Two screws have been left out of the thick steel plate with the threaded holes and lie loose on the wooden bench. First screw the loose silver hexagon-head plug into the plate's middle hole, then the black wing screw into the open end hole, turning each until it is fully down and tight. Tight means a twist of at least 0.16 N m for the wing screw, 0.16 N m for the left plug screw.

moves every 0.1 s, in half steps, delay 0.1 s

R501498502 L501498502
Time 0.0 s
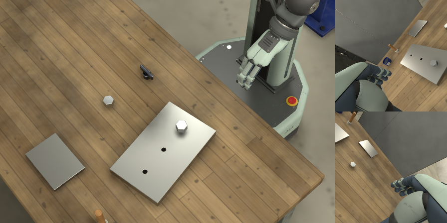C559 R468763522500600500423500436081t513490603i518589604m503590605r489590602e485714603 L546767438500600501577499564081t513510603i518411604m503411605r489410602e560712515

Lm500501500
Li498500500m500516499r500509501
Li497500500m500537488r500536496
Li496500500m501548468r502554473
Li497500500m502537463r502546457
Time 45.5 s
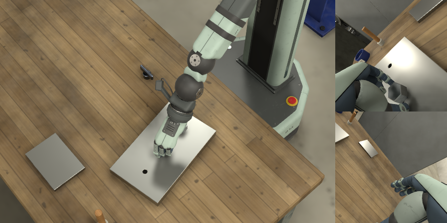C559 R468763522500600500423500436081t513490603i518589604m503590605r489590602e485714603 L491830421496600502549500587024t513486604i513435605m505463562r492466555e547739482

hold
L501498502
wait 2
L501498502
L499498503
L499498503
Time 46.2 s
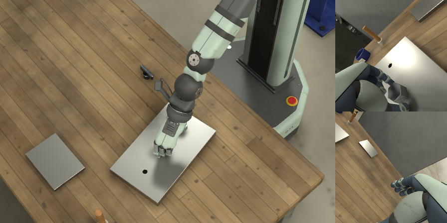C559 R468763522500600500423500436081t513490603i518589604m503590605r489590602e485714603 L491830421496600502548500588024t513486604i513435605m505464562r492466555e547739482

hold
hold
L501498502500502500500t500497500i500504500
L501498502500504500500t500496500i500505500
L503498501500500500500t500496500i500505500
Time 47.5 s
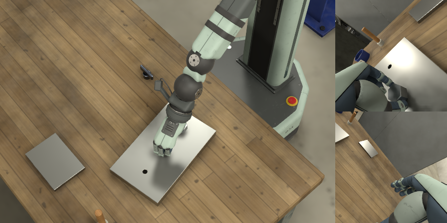C559 R468763522500600500423500436081t513490603i518589604m503590605r489590602e485714603 L490829421496600503550500587015t513481604i513444605m505464562r492466555e547739482

L501498504497516499500t502474491m500500497r500500498
L501498504497526497500t502474491i505527488m500500497r500500498
L501498504496536495500r500500498
L501498504496538495500m500500497r500500498
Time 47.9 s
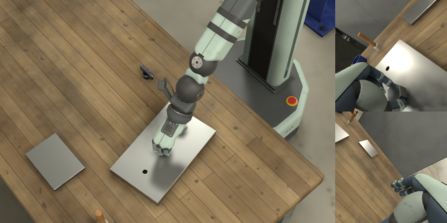C559 R468763522500600500423500436081t513490603i518589604m503590605r489590602e485714603 L490830421498600501561501579012t513479604i512445605m505463558r492466553e548739481

L501498504496534495500r500500498
L501498504496534495500
L500498504496536495500m500500498r500500498
L501498504495536498500
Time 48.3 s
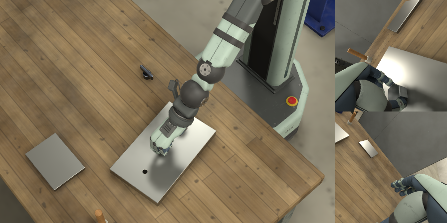C559 R468763522500600500423500436081t513490603i518589604m503590605r489590602e485714603 L490830421502600498580500560012t513479604i513445605m506463556r492466550e550739478

L501498504495536498500
L501498504495536498500m500499498r500499498
L500500506495536498500
L500500506495536498500
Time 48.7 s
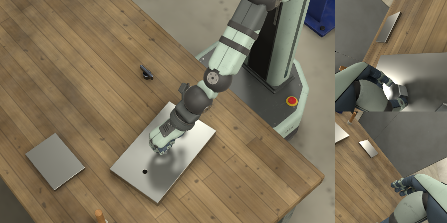C559 R468763522500600500423500436081t513490603i518589604m503590605r489590602e485714603 L490829421502600493594500535012t515479604i513445605m506463554r492466549e552742475

L502498506495536498500
L502500506497528499500t498474490r500499500
L500500506498518501500
L500500506498512501500t495475491i505528488
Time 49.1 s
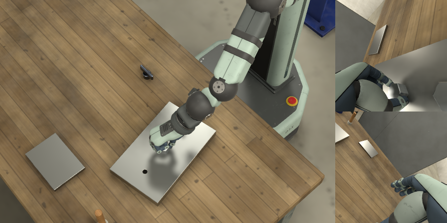C559 R468763522500600500423500436081t513490603i518589604m503590605r489590602e485714603 L490829420501599489599500512012t518478604i512445605m506462553r492465547e553745472

L500500506500512500500
L500500506500514500500
L500500506498514501500
L500500506497512499500t493475490
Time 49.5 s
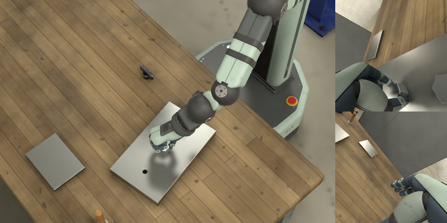C559 R469763522500600500423500436081t513490603i518589604m503590605r489590602e485714603 L490829420500599488600500502012t518478604i512444605m506462552r492464547e554746471

L500500506499512498500
L500500506500514500500
L500500506498514501500
L501498504500498500500
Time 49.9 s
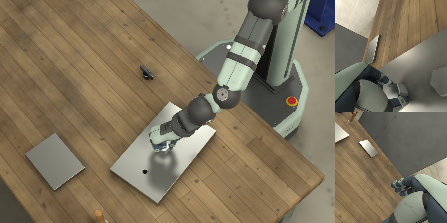C559 R468763522500600500423500436081t513490603i518589604m503590605r489590602e485714603 L490829421499599487600500493012t518478604i512444605m506462552r492464547e554748469

Lt492476491i506529487
hold
hold
L501498502
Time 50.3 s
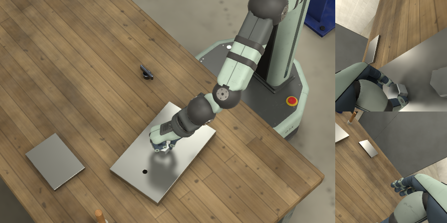C559 R468763522500600500423500436081t513490603i518589604m503590605r489590602e485714603 L490829421499599487600500494012t517478604i512444606m506462552r492464547e554748470

Lt496481493i505524490
L499498503500492500500t497492498i502510498
L499498503500484500500t500501500i500499500
L499498503498480501500
L499496503498478501500i500499500
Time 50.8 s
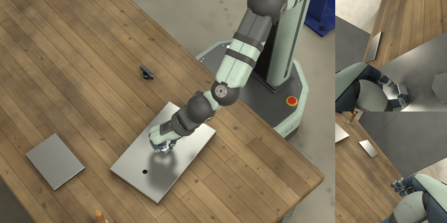C559 R469763522500600500423500436081t513490603i518589604m503590605r489590602e485714603 L490829421500599487600500503015t517480604i512443606m506462552r492464547e554746471

L501490502500482500500t500499500i500499500
L501486502500488500500t500501500i500497500
L501476502500494500500t499505500i500494500m500501502r500501502
L500464506500494500500t497505500i500495500m500501506r500501504
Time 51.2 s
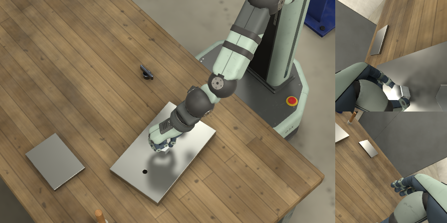C559 R468763522500600500423500436081t513490603i518589604m503590605r489590602e485714603 L490827421502599487599500515017t517482604i512441606m506462553r492464547e552743474

L497452529504488500500t496504500m500502506r500502505
L493442559509482501500t497500500m500501506r500501505
L491450581510478503500t498499500m500500505r500501504
L489464592510478504500i500501500r500500503
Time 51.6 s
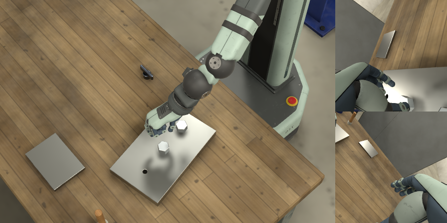C559 R468763522500600500423500436081t513490603i518589604m503590605r489590602e485714603 L489817429502600492597500525022t514485604i512437606m506464559r492466553e553734480

L489478597510478504500
L489484597512478504500
L489488597512478504500
L489492597510478504500
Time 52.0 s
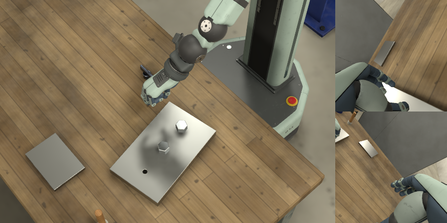C559 R468763522500600500423500436081t513490603i518589604m503590605r489590602e485714603 L486812451500600501591500542021t513484604i512437606m506464562r492466555e553723494

L489496597509478505500
L489500597509478507500
L490508588509480507500e496490538
L491512575509482505500e501496513
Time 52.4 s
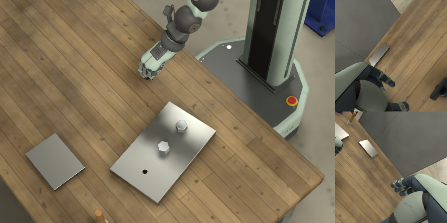C559 R468763523500600500423500436081t513490603i518589604m503590605r489590602e485714603 L483812472494600507583501556021t513484604i512437606m506464562r492466555e553717509

L495516552506486504500e502502495
L498516529503492503500e495506493
L501510513503496501500e492504497
L502504506
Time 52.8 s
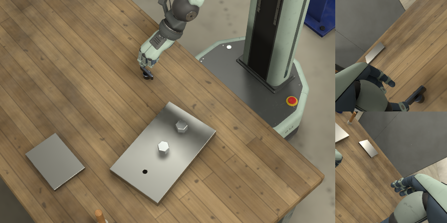C559 R468763522500600500423500436081t513490603i518589604m503590605r489590602e485714603 L482815482491599510577500564021t513484604i512437606m506464562r492466555e553717510

hold
hold
L493514503t499499500i500503500
L483534505t499495500i500506500
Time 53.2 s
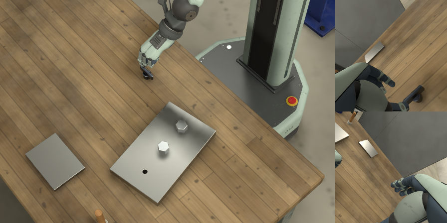C559 R468763523500600500423500436081t513490603i518589604m503590605r489590602e485714603 L481816483491599510577500564021t513484604i512437606m506464562r492466555e552717510

L484548502t500495500e465534482
L490554502t500495500e471536464
L498546501i501505499e479530468
L503530501i500501500
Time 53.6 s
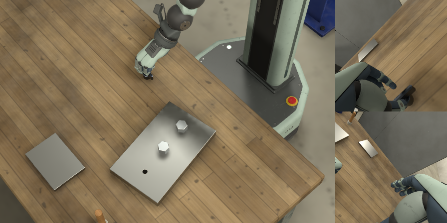C559 R468763523500600500423500436081t513490603i518589604m503590605r489590602e485714603 L478827483491599511577500564013t513479604i512443606m506464562r492466555e546723506

L503514501
L503502501
hold
hold
hold
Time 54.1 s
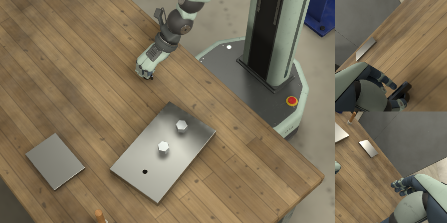C559 R468763523500600500423500436081t513490603i518589604m503590605r489590602e485714603 L478830483491599511577500564012t513479604i512444606m506464562r492466555e544726504

hold
Lt500497500i500505500
Lt500495500i501507500
Li501507500
Lt500496500i501507500
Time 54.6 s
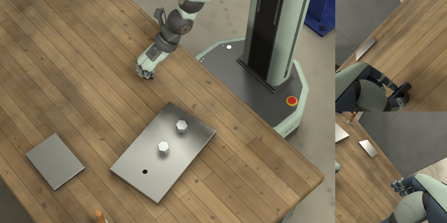C559 R468763523500600500423500436081t513490603i518589604m503590605r489590602e485714603 L478830483491599511577500564007t513476604i513448606m506464562r492466555e544726504

Lt500496500i501507500
Lt500496500i500504499
Lt500496500i500501499
Lt500498500i501505499
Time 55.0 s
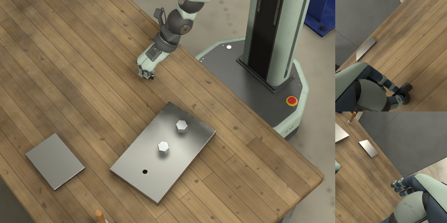C559 R468763523500600500423500436081t513490603i518589604m503590605r489590602e485714603 L478830483491599511577500564001t513472605i513454606m506464562r492466555e544726504

Lt500495498i501509497m500500499r500500499
Lt501491497i503515495m500500497r500500497
Lt501489496i502514495
Lt501487496m500500497
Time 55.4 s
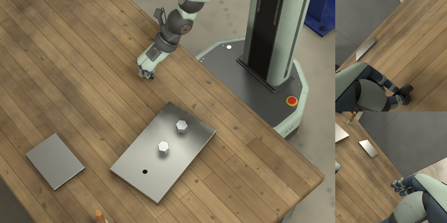C559 R468763523500600500423500436081t513490603i518589604m503590605r489590602e485714603 L478830483491599511577500564000t513472605i515456606m506464560r492466553e544726504

Lm500500497r500500498
Lt502488496r500500498
L503498501m500500497r500500498
L503494501
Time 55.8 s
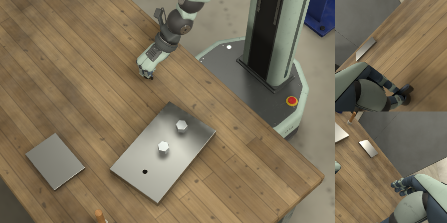C559 R468763523500600500423500436081t513490603i518589604m503590605r489590602e485714603 L478830483491599511577500564000t512471604i514456606m506464557r492466551e544726504

L502486499500496500500m500500497r500500498
L501476497500492500500
L503462490500488500500
L504448477500482500500m500499499r500499498
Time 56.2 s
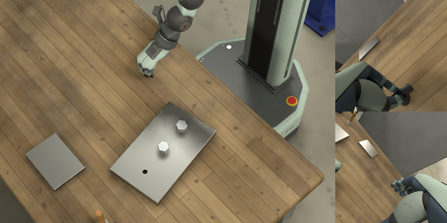C559 R468763522500600500423500436081t513490603i518589604m503590605r489590602e485714603 L478826483491599510574500567000t512471604i514456606m506464554r492466549e545724505

L502442456500476500500
L502444435500470500500
L503452417500466500500
L502462409500466500500m500499499r499499500
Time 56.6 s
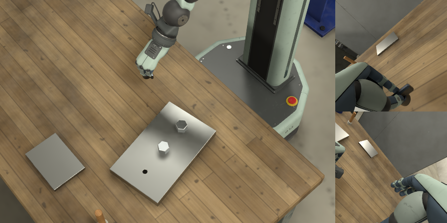C559 R468763523500600500423500436081t513490603i518589604m503590605r489590602e485714603 L478815471489599508559500581000t512471604i514456606m506463553r492465547e549720506

L503472404500468500500
L503480404498468501500
L503484404498466501500
L503490404500466500500
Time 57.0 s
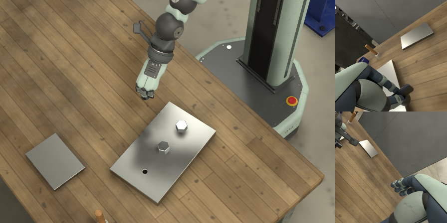C559 R468763522500600500423500436081t513490603i518589604m503590605r489590602e485714603 L478809449487599505537500593000t512471604i514456606m506462552r491464547e548723501

L502496402500466500500
L502500402498468501500
L503504404498468501500
L503510404498466501500
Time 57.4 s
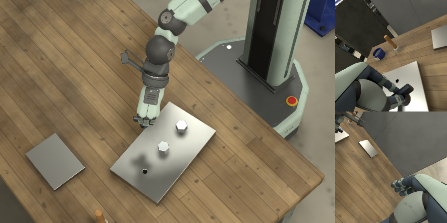C559 R468763522500600500423500436081t513490603i518589604m503590605r489590602e485714603 L478809427487599502512499599000t512471604i514456606m506462552r491464547e542733493

L501516411498468501500
L502522424498472501500
L500524446498480501500
L500522472499486503500
